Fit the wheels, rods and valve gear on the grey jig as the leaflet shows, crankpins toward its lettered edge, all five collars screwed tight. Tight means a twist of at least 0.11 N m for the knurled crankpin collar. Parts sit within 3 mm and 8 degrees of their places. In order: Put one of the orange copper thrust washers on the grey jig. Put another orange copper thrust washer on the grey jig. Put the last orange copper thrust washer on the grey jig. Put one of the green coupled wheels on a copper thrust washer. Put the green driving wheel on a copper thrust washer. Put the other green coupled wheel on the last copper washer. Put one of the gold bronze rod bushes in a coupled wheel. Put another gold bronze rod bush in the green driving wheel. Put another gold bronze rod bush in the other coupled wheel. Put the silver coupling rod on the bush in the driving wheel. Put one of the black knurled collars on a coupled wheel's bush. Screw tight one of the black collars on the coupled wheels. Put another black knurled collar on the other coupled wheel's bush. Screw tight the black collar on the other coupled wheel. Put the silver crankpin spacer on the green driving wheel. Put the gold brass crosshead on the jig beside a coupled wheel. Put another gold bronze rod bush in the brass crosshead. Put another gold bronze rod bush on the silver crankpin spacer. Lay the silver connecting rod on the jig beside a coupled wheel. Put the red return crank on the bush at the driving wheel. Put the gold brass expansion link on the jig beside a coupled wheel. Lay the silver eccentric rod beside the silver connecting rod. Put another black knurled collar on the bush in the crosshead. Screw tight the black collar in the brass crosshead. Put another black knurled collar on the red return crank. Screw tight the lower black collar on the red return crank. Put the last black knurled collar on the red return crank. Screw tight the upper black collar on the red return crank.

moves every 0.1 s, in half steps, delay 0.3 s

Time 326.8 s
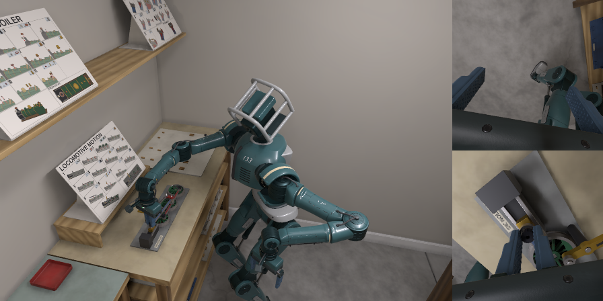C532 R423756504500600499426501567017e452706573 L543769448500600500429500570110e617705454

R500500500499610502500e499510502
R500500500500610500500
R500500500500610500500
R500500500499610502500
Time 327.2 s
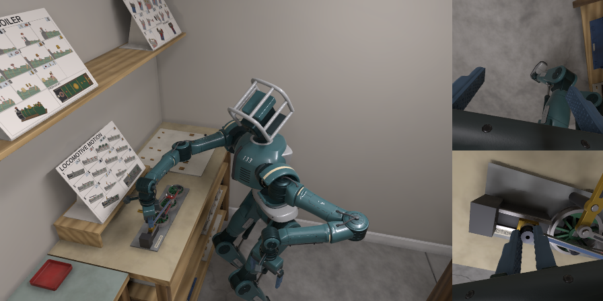C532 R423756504500600500494500600017e452706573 L543769448500600500429500570110e617705454

R500500500499612502500
R500500500500612500500
R500500500500610500500
R500500500500608500500
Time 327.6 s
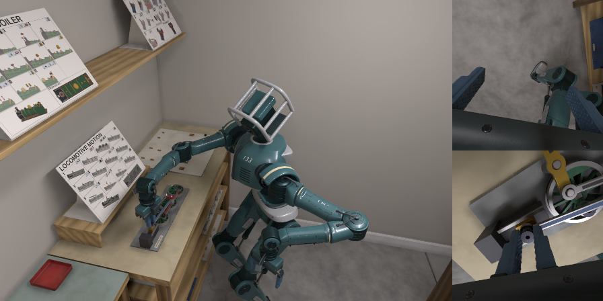C532 R423756504500600500559500581017e452707573 L543769448500600500429500570110e617705454

R500500500499610502500
R500500500499610502500
R500500500502610501500
R498500499500610500500
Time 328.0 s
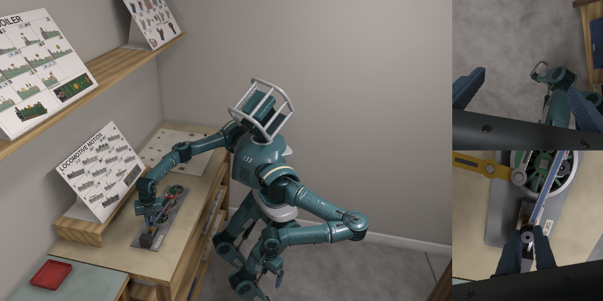C532 R423756504500600499599500514017e452707573 L543769448500600500429500570110e617705454

R498500499500610500500
R500500500499610502500
R500500500502612501500
R500500500502610501500e504512493
